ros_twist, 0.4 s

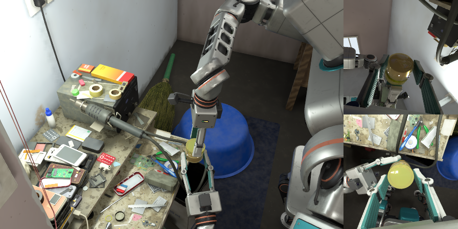R 556 119 207, 7 2 -100, 38 -92 1, 59. L 555 128 146, 46 -80 38, 87 50 0, 57. Camera 393 802 1036, 24 -66 -71, -94 -34 1

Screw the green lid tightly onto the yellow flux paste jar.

right_twist: {linear: {x: 0.002, y: 0.001, z: -0.010}, angular: {x: 0.04, y: -0.12, z: -0.03}}
right_gripper: {position: 0.050}
left_twist: {linear: {x: 0.000, y: 0.000, z: 0.000}, angular: {x: 0.00, y: 0.00, z: 0.00}}
left_gripper: {position: 0.045}
